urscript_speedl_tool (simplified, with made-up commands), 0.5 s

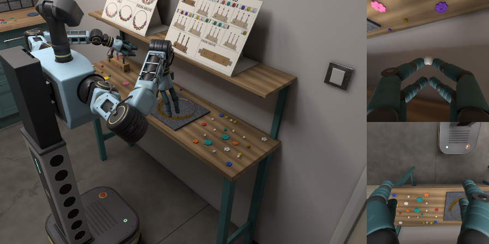R -75 635 996, 0 100 0, -67 0 74, 112, tips 19 -66 131, 19 66 131, -19 66 131, -19 -66 131. L -277 712 1688, 84 47 27, -31 0 95, 11, tips 18 14 131, 19 -13 131, -19 -8 129, -19 9 129. Base. Camera 1706, 0 58 81, 100 -1 0

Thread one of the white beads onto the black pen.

right: speedl(in_tool([0.000, -0.002, 0.001, -0.01, 0.00, 0.00]), a=5)
right: rq_move(0)
right: set_thumb([0.000, 0.000, 0.000])
right: set_index([0.000, 0.000, 0.000])
right: set_middle([0.000, 0.000, 0.000])
right: set_ring([0.000, 0.000, 0.000])
left: speedl(in_tool([-0.001, -0.002, 0.000, 0.00, 0.00, 0.00]), a=5)
left: rq_move(255)
left: set_thumb([0.000, 0.000, 0.000])
left: set_index([0.000, 0.000, 0.000])
left: set_middle([0.000, 0.000, 0.000])
left: set_ring([0.000, 0.000, 0.000])
set_base([0.000, 0.080, 0.003])
